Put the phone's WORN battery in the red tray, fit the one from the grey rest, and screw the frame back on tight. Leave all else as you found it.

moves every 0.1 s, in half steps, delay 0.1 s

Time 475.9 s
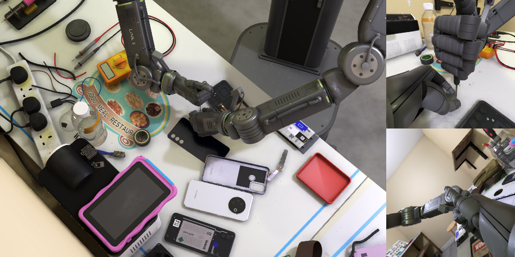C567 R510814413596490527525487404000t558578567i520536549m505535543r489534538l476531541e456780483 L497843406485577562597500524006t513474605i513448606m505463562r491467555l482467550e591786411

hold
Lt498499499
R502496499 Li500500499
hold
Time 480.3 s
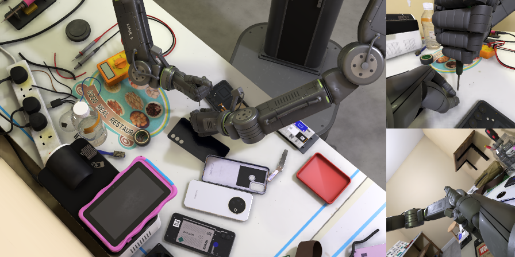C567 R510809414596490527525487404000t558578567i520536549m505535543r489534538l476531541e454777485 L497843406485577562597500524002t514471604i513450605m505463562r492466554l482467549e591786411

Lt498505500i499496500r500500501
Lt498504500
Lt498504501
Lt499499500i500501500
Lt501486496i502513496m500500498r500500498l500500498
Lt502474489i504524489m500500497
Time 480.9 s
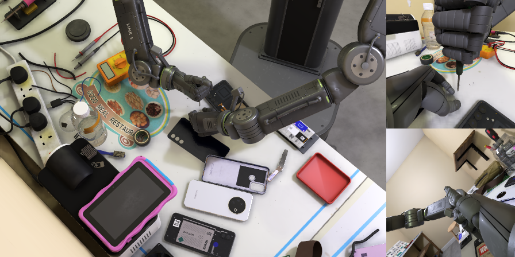C567 R510809414596490527525487404000t558578567i520536549m505535543r489534538l476531541e454777485 L497843406485577562597500524006t513474604i513449605m505463562r492466555l482467550e591786411

Lt503473487i505525487r500500498l501500498
Lt499509503i498491503m500500502r500500501l500500501
Li498490503
R500494506 L503494501i498491503
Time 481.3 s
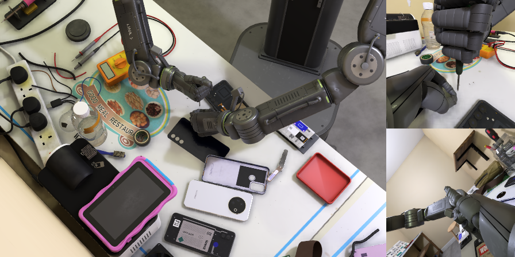C567 R510809414596490527525487404000t558578567i520536549m505535543r489534538l476531541e454777485 L497843406485577562597500524000t513467602i514454604m505463561r492466554l482467549e591786411

R499488513 L504490498t499507501r500500501
R505488511498518501500 L502482495t499505501
R513492501497548499500 L501472491t500501500
R520496490497574499500 L500470489493504503500
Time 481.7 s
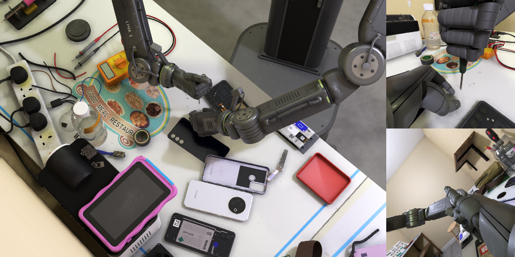C567 R510808415597490521520486403000t558578567i520536549m505535543r489534538l476531541e452777490 L497842406485577562597500524008t512475605i513447606m505463562r492466555l482467550e592785410

R520500485500588500500 L503472492483512507500
R516502482502592499500e522546593 L507478495472520510500
R515504483502594499500e548572595 L510486498460528514500
R511504485502594499500e585602599 L513490499455532517500
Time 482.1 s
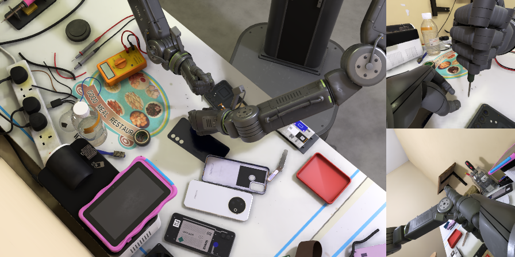C567 R513807410595489472470485406000t558578567i520536549m505535543r489534538l476531541e455784505 L497837404486583555599506516007t513475604i513447606m505463562r492466555l482467550e594783408

R505504487502594499500e632630607 L513492501451534516500
R498504490502594499500e681640602 L516494502451534516500
R490504491502594499500e717630583 L514494503451534516500
R485506495502596499500e728604552 L516494502451534516500
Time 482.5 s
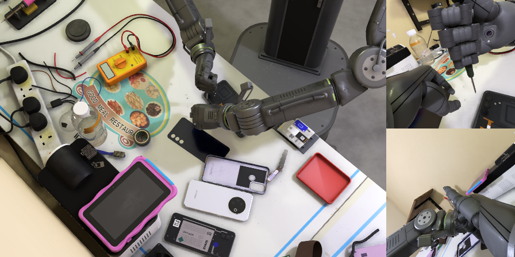C567 R513808405567489427426485435000t558578567i520536549m505535543r489534538l476531541e481806522 L499837403486594531598517492007t513475604i513447606m505463562r492466555l482467550e598782405

R481508497504598498500e718576517 L514494503451534516500
R483506501504598498500e679550483 L512496502460528514500
R482506503504596498500e631534451
R483504505502596499500e598524429
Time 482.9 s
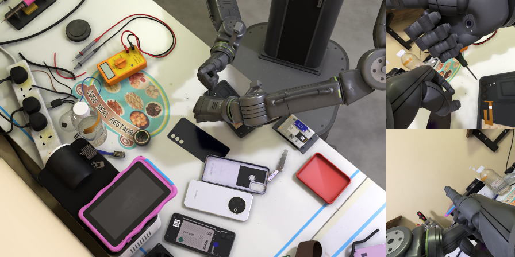C567 R508809404518489402402486484000t558578567i520536549m505535543r489534538l476531541e512816522 L501836403480598508593521469007t513475604i513447606m505463562r492466555l482467550e601781404

R482504510499596498500e595516417
R491506515499576498500
R504512516499546498500 L503498501
R509514511
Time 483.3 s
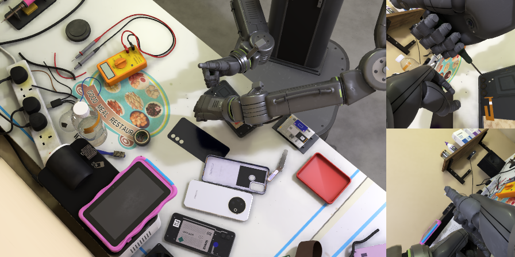C567 R504810406468490406407486533000t558578567i520536549m505535543r489534538l476531541e526818511 L501836402480598507592521468007t513475604i513447606m505463562r492466555l482467550e601781404

R505512507500506500500
R502508504
hold
hold
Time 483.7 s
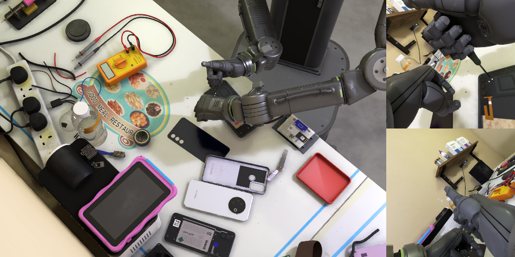C567 R504812407464490407408486537000t558578567i520536549m505535543r489534538l476531541e527818510 L501836402480598507592521468007t513475604i513447606m505463562r492466555l482467550e601781404

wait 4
L499500503
R499498503
hold
hold
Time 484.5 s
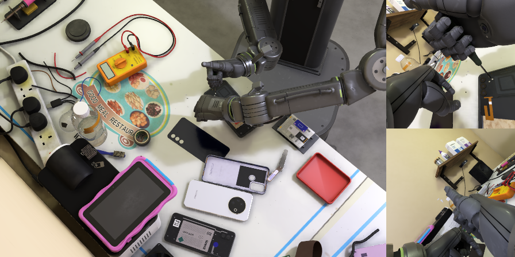C567 R504812407464490407408486537000t558578567i520536549m505535543r489534538l476531541e527818510 L501836402480598507592521468007t513475604i513447606m505463562r492466555l482467550e601781404

hold
hold
R501502502
R501504502
R501506502
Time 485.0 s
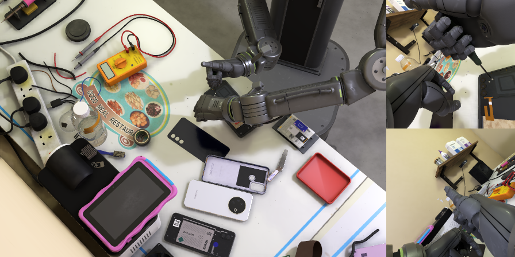C567 R504813407464490407408486537000t558578567i520536549m505535543r489534538l476531541e527818511 L501836402480598507592521468007t513475604i513447606m505463562r492466555l482467550e601781404

R501506502
R501504502
hold
hold
R501496502
